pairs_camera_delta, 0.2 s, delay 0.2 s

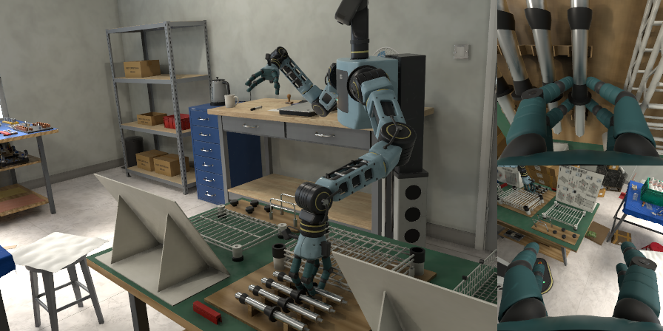R 60 -336 2008, -35 75 -57, -92 -15 37, 112, tips 19 -66 131, 19 66 131, -19 66 131, -19 -66 131. L 150 292 1126, -1 98 19, 72 -13 68, 14, tips 19 15 130, 19 -16 130, -19 -15 130, -19 15 130. Base. Camera 627, -7 -96 -26

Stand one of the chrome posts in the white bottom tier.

R: position x=+0 y=+0 z=+0 | L: position x=-5 y=-36 z=-8 rotation rx=+0.1 ry=-0.1 rz=+0.4 grip=-14 thumb thumb_x=+0 thumb_y=-17 thumb_z=-7 index index_x=+0 index_y=+25 index_z=-12 middle middle_x=+0 middle_y=+24 middle_z=-11 ring ring_x=+0 ring_y=-23 ring_z=-11 | base forward=+0 left=+0 turn_left=+0.0
